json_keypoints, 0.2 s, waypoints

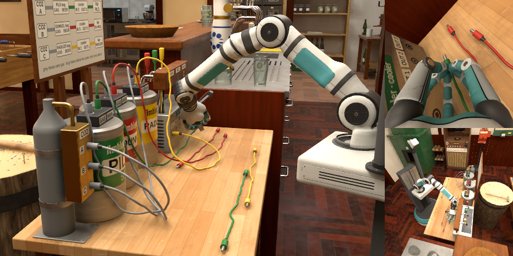R 725 -116 64, 20 -70 -68, -18 66 -73, 9, tips 0 -11 142, 9 -3 141, 10 9 144, -10 8 144, -9 -3 142. Base. Camera -281 1355 547, 56 -79 -27, -82 -58 0
{"arm": {"points": [701.0, -31.8, 145.8, 727.7, -125.4, 74.2, 722.5, -106.6, 53.3], "thumb": [0.0, -10.9, 142.5], "index": [9.0, -3.2, 141.4], "middle": [9.9, 8.6, 143.9], "ring": [-10.0, 8.0, 143.6], "little": [-8.5, -3.2, 141.8]}, "base": [0.0, 0.0, 0.000]}

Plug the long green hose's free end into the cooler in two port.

{"arm": {"points": [701.3, -32.1, 151.4, 727.0, -122.9, 76.6, 723.3, -109.7, 62.0], "thumb": [0.0, -4.5, 138.5], "index": [-0.4, 0.4, 135.0], "middle": [-1.7, -1.8, 134.4], "ring": [1.7, -1.7, 134.7], "little": [2.4, 0.8, 134.7]}, "base": [0.1, 0.1, 0.000]}
